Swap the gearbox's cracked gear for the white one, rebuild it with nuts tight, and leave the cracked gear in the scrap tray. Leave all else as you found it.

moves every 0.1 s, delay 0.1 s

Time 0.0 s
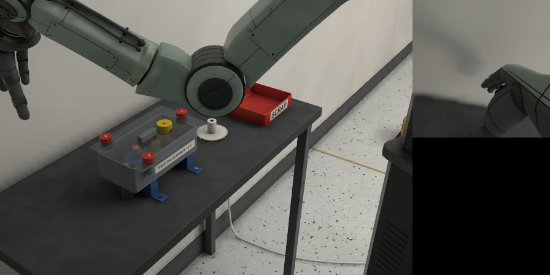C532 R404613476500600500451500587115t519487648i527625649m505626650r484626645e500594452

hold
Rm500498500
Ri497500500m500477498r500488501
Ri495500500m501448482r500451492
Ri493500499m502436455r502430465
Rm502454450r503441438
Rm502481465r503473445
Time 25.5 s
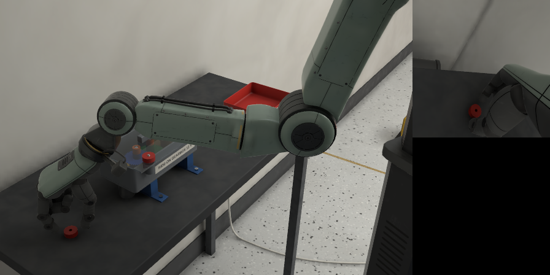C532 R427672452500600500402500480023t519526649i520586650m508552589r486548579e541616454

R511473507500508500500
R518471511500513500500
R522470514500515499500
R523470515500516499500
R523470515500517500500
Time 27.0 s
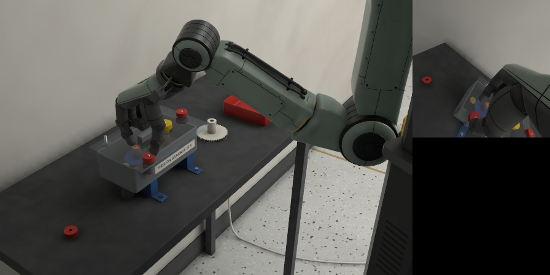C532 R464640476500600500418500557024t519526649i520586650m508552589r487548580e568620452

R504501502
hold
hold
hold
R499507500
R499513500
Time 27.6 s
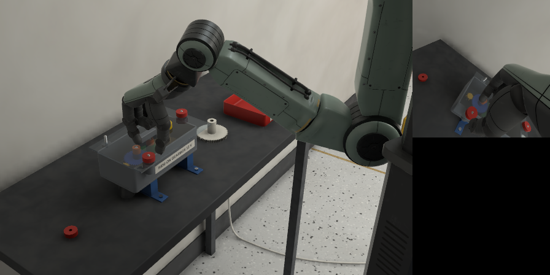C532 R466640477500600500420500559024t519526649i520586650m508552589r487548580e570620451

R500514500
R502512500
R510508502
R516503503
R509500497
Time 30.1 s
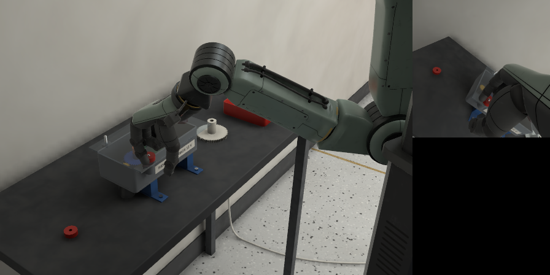C532 R472646467499600500419500559024t519526649i522585650m508553590r487548580e580619452

R510500523i498503500
R497501521i497505501
R486500514i499504501
R481500501
R482500489
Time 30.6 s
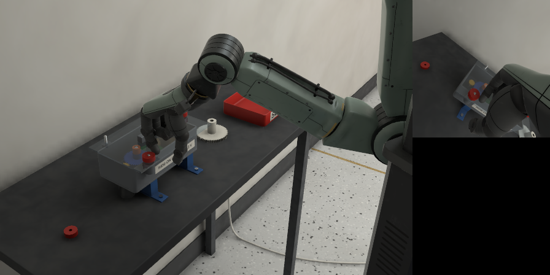C532 R473646477500600500420500560023t519526649i520584650m508553590r487548580e578619450

R486499481
R492499478
R504500479i501494499
R515500485i501493499
R520500498i500494499
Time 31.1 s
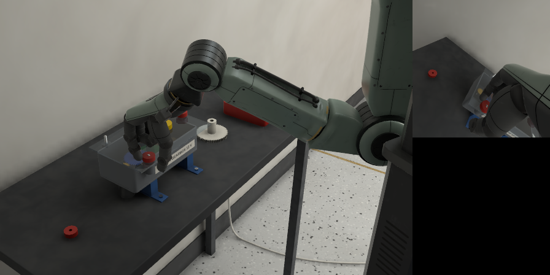C532 R468646469500600500420500560025t519526649i519589650m508553590r487548580e576620452

R521500510
R518501520i498497500
R510500523i498503501
R497500520i498505501
R485500514i499504500
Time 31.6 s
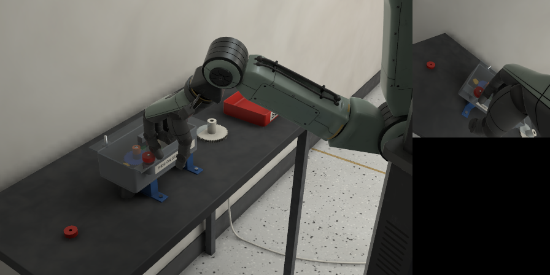C532 R477646475500600500420500559022t519526649i520582650m508553590r487548580e583619450

R481500501
R483500489
R486500481
R492500478
R503500479i501494500
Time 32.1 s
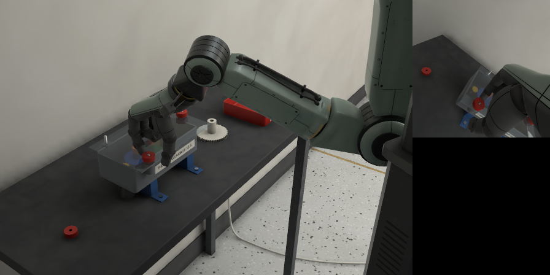C532 R468646472500600500420500560026t519526649i519591650m508553590r487548580e575620451

R515500485i501493500
R521500498i501494500
R521500510i500494499
R518501520i498496499
R510500523i497502500
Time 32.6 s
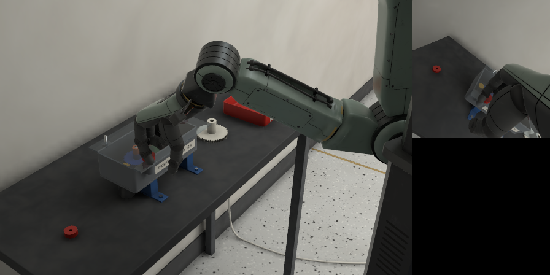C532 R475646469500600500419500559021t519526649i521579649m508553590r487548580e583619450

R497500520i498505501
R485500514i499505501
R476500505i499504500
R473500499
R482500497
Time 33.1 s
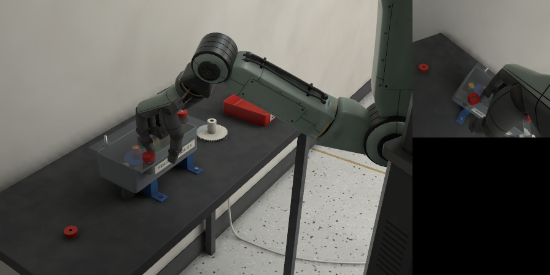C532 R471646477500600500420500560023t519526649i520585650m508553590r487548580e577620450

hold
hold
R501499500
R502499500
R509500502
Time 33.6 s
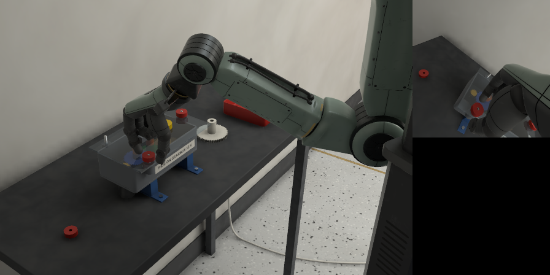C532 R466646477500600500420500560024t519526649i519586650m508553590r487548580e573620451

R515501503
R509501497
R498500489
R492500482i500499500
R492500478
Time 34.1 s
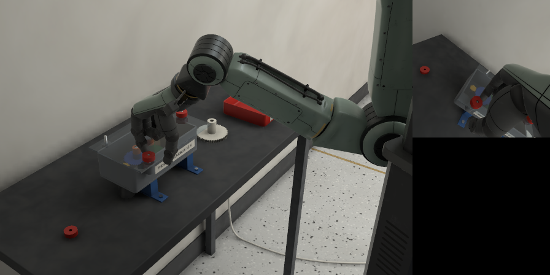C532 R469646475500600500420500560026t519526649i519591650m508553590r487548580e576620451

R503500479i501493500
R515500485i501492499
R520500498i501494499
R520500511i500494499
R515500520
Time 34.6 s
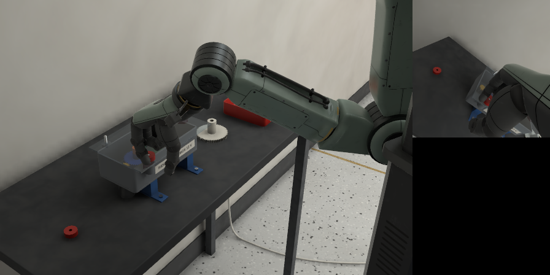C532 R472646467500600500419500559023t519526649i521584650m508553590r487548580e580619452

R508500523i498502500
R497501521i498505501
R486501514i499504501
R481500501
R482499489i500502500
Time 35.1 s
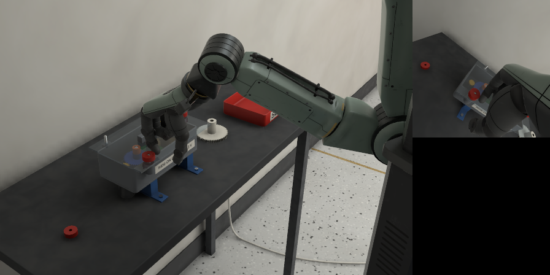C532 R473646477500600500420500560023t519526649i520584650m508553590r487548580e578619450

R485499481i500500499
R491500478
R504500479i501494499
R516500485i501494500
R520500498i500494500
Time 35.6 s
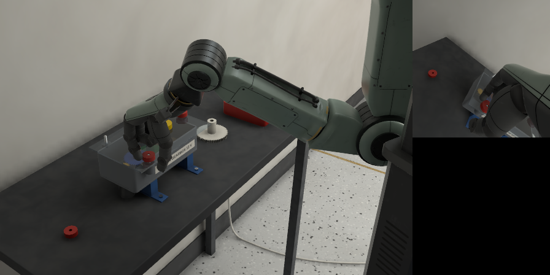C532 R469646468500600500420500560025t519526649i520589650m508553590r487548580e578619452

R520500510
R517501520i498497499
R510500523i498503500
R497501521i498506501
R486501514i499505501
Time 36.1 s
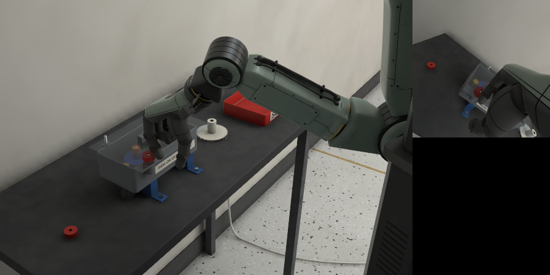C532 R477646473500600500419500559021t519526649i520581649m508553590r487548580e584619450

R481500501
R482499489
R486499481
R492500478
R504501480i501494499
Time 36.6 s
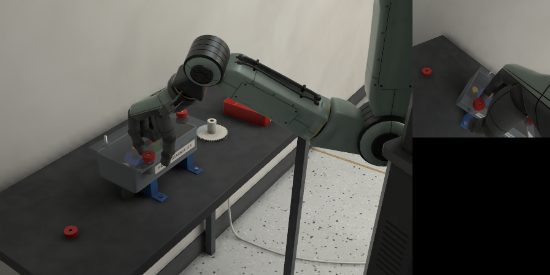C532 R468646472500600500420500560026t519526649i519591651m508553590r487548580e575620451

R516501486i501495499
R520500498i500496499
R519499511
R514500519
R508501521i498505501
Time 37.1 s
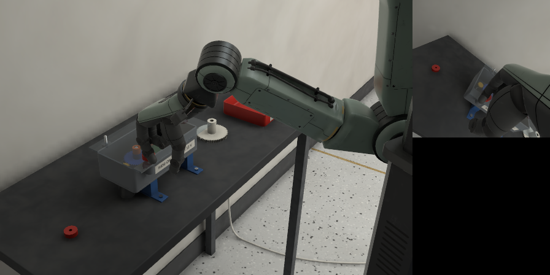C532 R475646469500600500419500559021t519526649i521580649m508553590r487548580e582619451

R496500520i498506501
R485500515i499505501
R476499506i500502500
R473497498
R483497497
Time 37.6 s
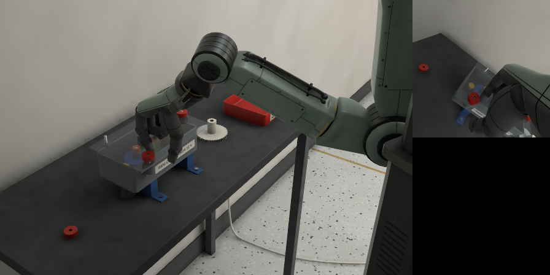C532 R469646477500600500420500560024t519526649i520586650m508553590r487548580e573620451

hold
hold
R501500500
R501500500
R508502502
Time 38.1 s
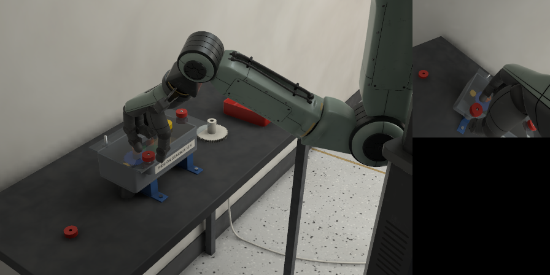C532 R466645477500600500420500560024t519526649i520586650m508553590r487548580e572620451

R515503503
R510502496
R499501488
R492501482i500498500
R492501479
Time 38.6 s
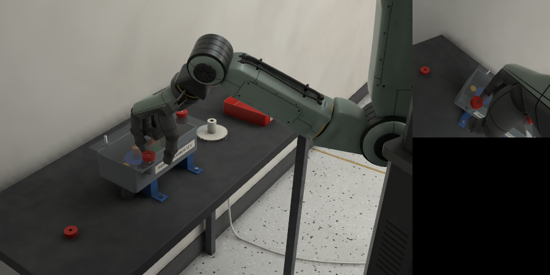C532 R470646475499600500420500560026t519526649i519590650m508553590r487548580e576620451

R503500481i500493500
R516500487i500494500
R520500499i500496500
R519500511
R514500519i499502500
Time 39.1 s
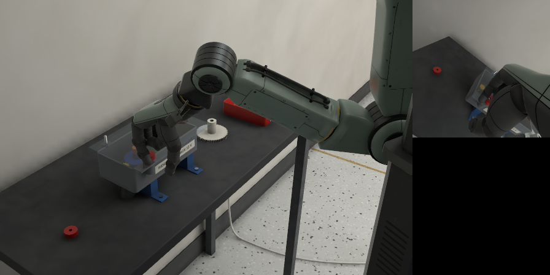C532 R473646467500600500419500559022t519526649i521581650m508553590r487548580e580619452

R507501522i499504500
R495501520i499505500
R486500514i499504500
R482499501
R482500490i500501500
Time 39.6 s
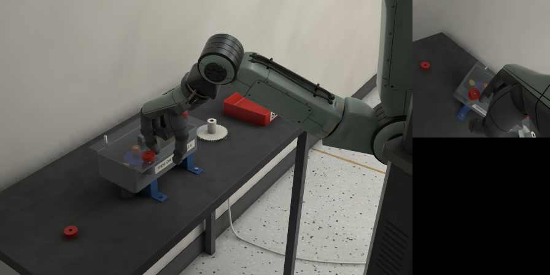C532 R473646477500600500420500560023t519526649i520585650m508553590r487548580e578619450

R486500482
R492500478
R504500480i500494500
R516500486
R520500498i500496500
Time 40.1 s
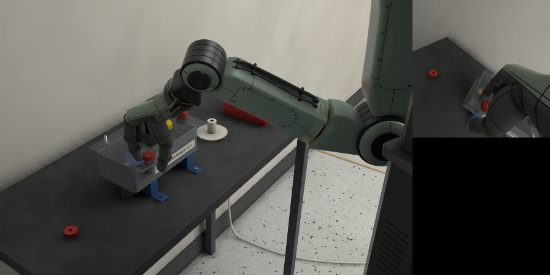C532 R469646468500600500420500560024t519526649i520586650m508553590r487548580e578619452

R519500511
R515500519i499502500
R508501522i499505500
R496501520i499506501
R486500514i499505500
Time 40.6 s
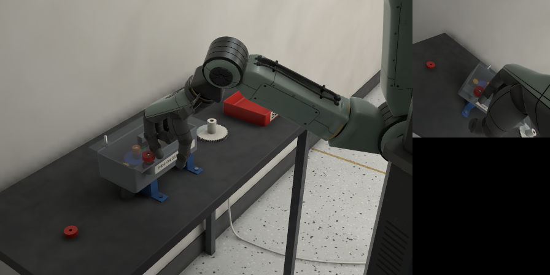C532 R477646474500600500420500559022t519526649i520582650m508553590r487548580e584619450

R482500501i500502500
R482500489
R486499482
R493500479i500495500
R504500480i500494500
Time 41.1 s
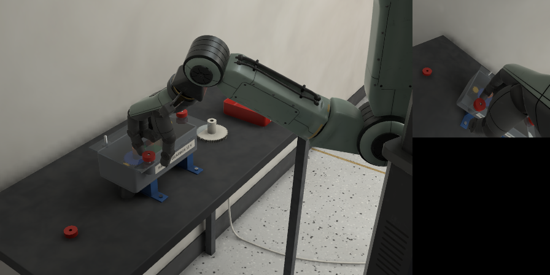C532 R468646472500600500420500560026t519526649i519590650m508553590r487548580e575620451

R515500486i500494500
R520500499
R519500511i500498499
R515500519
R508501521i499505500
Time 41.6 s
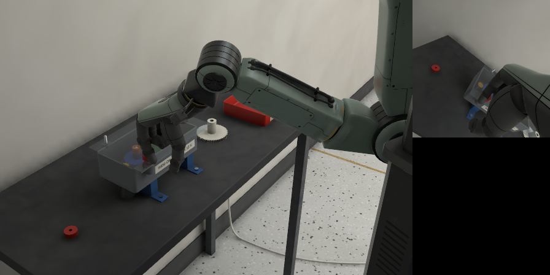C532 R475646469500600500419500559021t519526649i521580649m508553590r487548580e582619451

R496501519i498506501
R485500514i499505501
R476498506
R473497499i500501500
R482498497
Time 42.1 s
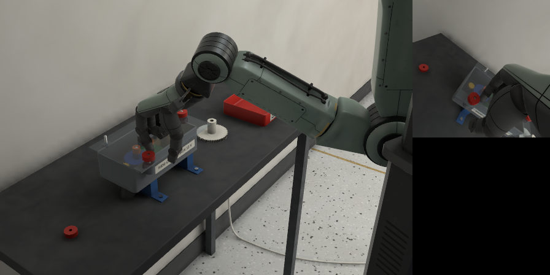C532 R469646477500600500420500560024t519526649i519586650m508553590r487548580e574620451

hold
hold
hold
hold
hold
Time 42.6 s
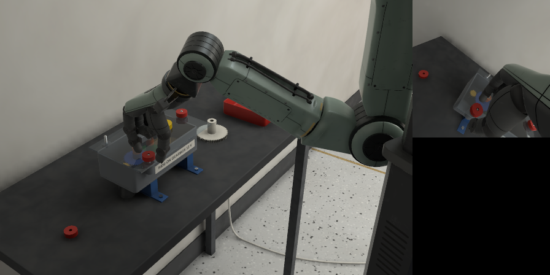C532 R466645477500600500420500560024t519526649i520586650m508553590r487548580e572620451

R500501500t500504500i500496500
R500502500t500506500i500495500
R500502500i500495500
Rt500505500i501495500
Rt500505500i501495500
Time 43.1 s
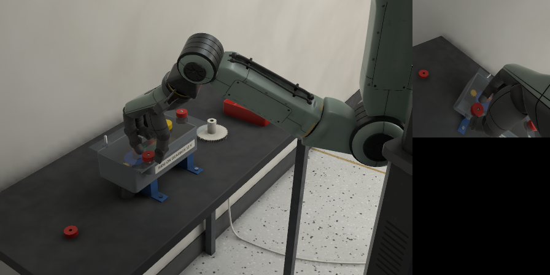C532 R466646477500600500420500560016t520532649i520581650m508553590r487548580e572620451

Rt500505500i501495500
Rt500505500i500495500
Rt500502499i500498499
Rt500505498i500495498m500500499r500500499
Rt501509497i501491497m500499496r500500496
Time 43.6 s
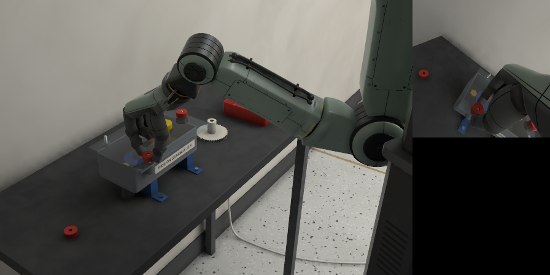C532 R466646477500600500420500560011t519535649i521577650m508553590r487548580e573620451

Rt501511497i501490497
Rm500500496r500500496
R500498500i501491498m500500496r500500497
R500497500m500500496r500500497
Rm500500496r500501497
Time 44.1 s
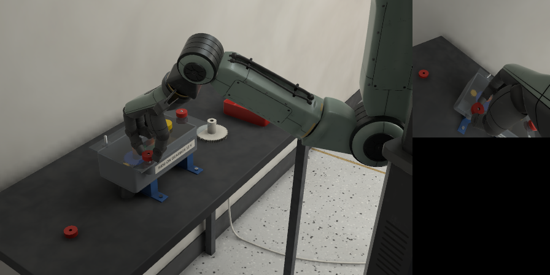C532 R466646477500600500420500560009t519536648i521576650m508552584r487548574e572620451

R500498500
Rt501509498m500500496r500501497
R500497500
R500490499m500500497r500501497
R499483497500499500500
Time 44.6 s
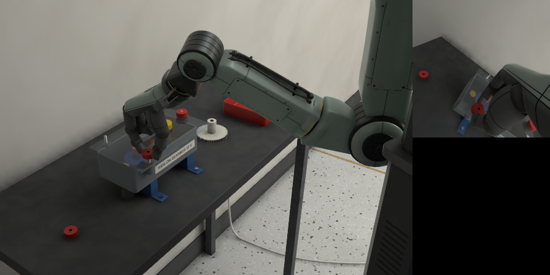C532 R466644476500600500420500560009t519536648i521577650m508552578r486550570e571620451

R493485487500494500500m500501498r500501498
R487491475500489500500
R483501466500485500500
R482511463500483499500
R483523467500482500500
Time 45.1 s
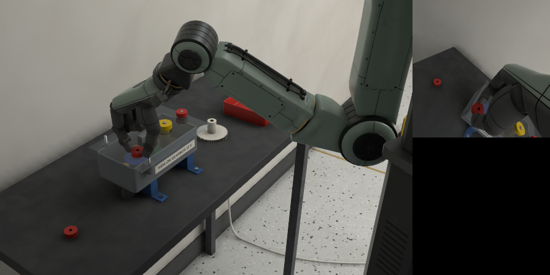C532 R460640464500600501410500544010t519536648i521577650m508553576r486551567e566620452

R486533473499482500500
R488540476499481500500
R489542478499482501500
R492544483499487501500
R495543490499493501500
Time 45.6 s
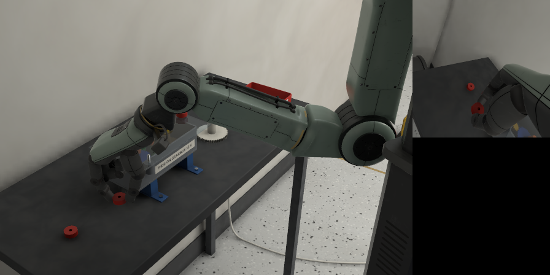C532 R453657451501600501401501514010t519536648i521577650m508553576r486551567e566620452

R498534496
R501524499
R501516500500500501500
R501511501
R501506501
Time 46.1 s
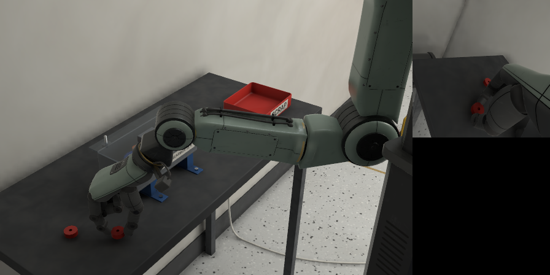C532 R451674448500600500400500507010t519536648i521577650m508553576r486551567e568620452

hold
R500500500
hold
Rt501507498i501493498m500501500r500501500
Rt500502500i500498500m500501500
Rt500499500i500501500m500499500r500499500
Rm500499500r500499500
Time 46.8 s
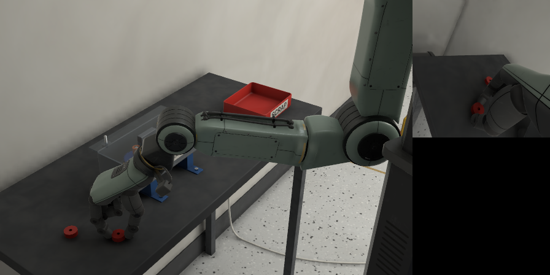C532 R452675448500600500400500507011t519535649i520577650m508554576r486552567e568620452

R500500500t500499500i500501500
Rt500499500
Rt500497500i499503500
Rt500493500i499506500m500500504r500499503
Ri499506500m500499507r500499506
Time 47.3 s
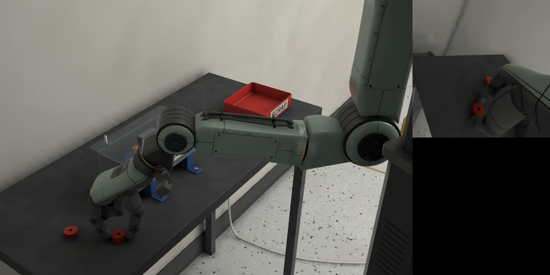C532 R452675448500600500400500507017t519531649i520581650m508553577r486550568e568620452

Rt501496500m500498509r500499506
Rt501498500m499500507r500499507
Rm499501506r500499506
R500499500
R500491500m500500503r500500503
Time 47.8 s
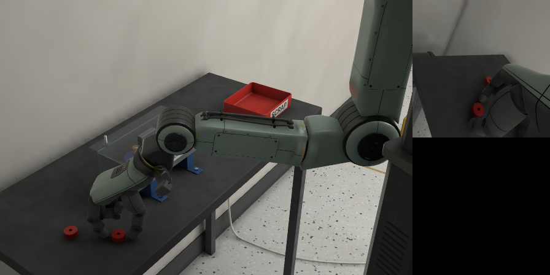C532 R452675448500600500400500507023t519527649i519586650m508552587r487548578e568620452

R500482500m500500502
R501474501500501500500
R501467504500503500500
R503460509500506500500
R505456514500508499500
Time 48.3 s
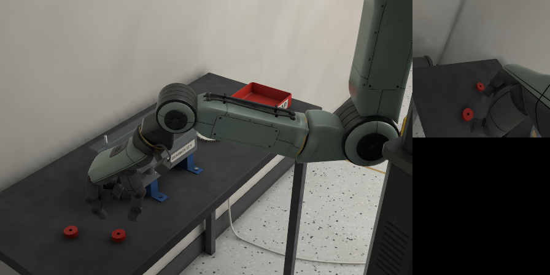C532 R452662450499600500401499510023t519527649i519586650m508552589r487548580e568620452

R508455520500509499500
R510458526500510499500
R513468535500510500500
R515479542500510500500
R517491546500510499500
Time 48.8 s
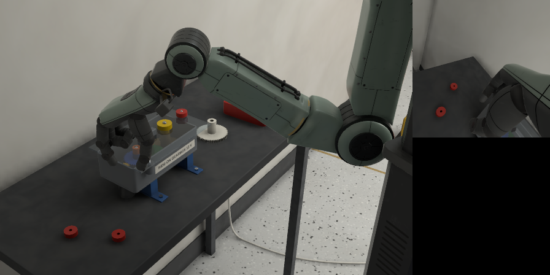C532 R458640464499600500404499528023t519527649i519586650m508552589r487548580e566620452

R518498548501510499500
R519501549501510499500
R519501549501510499500
R519502549501509500500
R519502548501509500500
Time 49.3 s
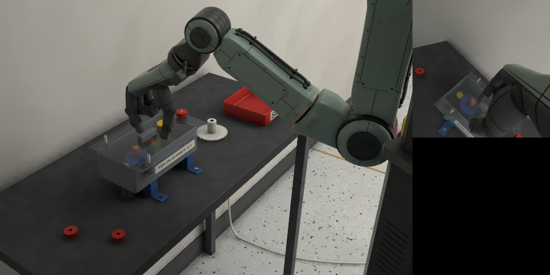C532 R469639493499600499412500547023t519527649i519586650m508552589r487548580e569620451

R519502548501510499500
R518501548501510499500
R517501546501509500500
R516501542501508500500
R512501532501506499500
